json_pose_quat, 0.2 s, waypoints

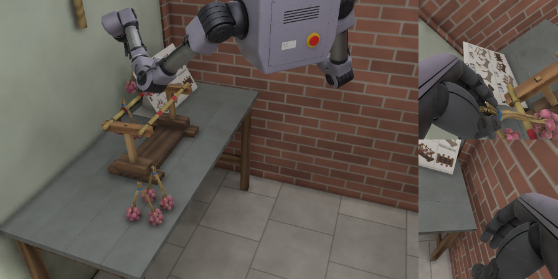R 480 -330 360, -1 2 -100, 100 9 -1, 30, tips 15 24 124, 22 69 125, 5 69 125, -13 70 122, -33 70 110. L 578 383 430, 1 -1 -100, -75 66 -2, 9, tips 15 -35 124, 22 -60 125, 5 -57 125, -11 -53 122, -30 -54 110. Base. Camera -1090 710 1121, 77 -30 -56, -39 -92 -3
{"right": {"position": [0.480, -0.330, 0.360], "rotation": [0.010, -0.675, -0.738, -0.004], "gripper": 0.030, "thumb": [0.015, 0.024, 0.124], "index": [0.022, 0.069, 0.125], "middle": [0.005, 0.069, 0.125], "ring": [-0.013, 0.070, 0.122], "little": [-0.033, 0.070, 0.110]}, "left": {"position": [0.578, 0.383, 0.430], "rotation": [0.002, -0.414, 0.910, -0.008], "gripper": 0.009, "thumb": [0.015, -0.035, 0.124], "index": [0.022, -0.060, 0.125], "middle": [0.005, -0.057, 0.125], "ring": [-0.011, -0.053, 0.122], "little": [-0.030, -0.054, 0.110]}, "base": [0.000, 0.000, 0.000]}

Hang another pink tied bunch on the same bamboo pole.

{"right": {"index": [0.023, 0.069, 0.125], "little": [-0.032, 0.069, 0.109]}, "left": {"position": [0.578, 0.384, 0.388], "rotation": [0.001, -0.410, 0.912, -0.002], "gripper": 0.000, "thumb": [0.016, -0.047, 0.120], "index": [0.021, -0.053, 0.123], "middle": [0.005, -0.050, 0.122], "ring": [-0.012, -0.053, 0.122], "little": [-0.029, -0.054, 0.110]}}
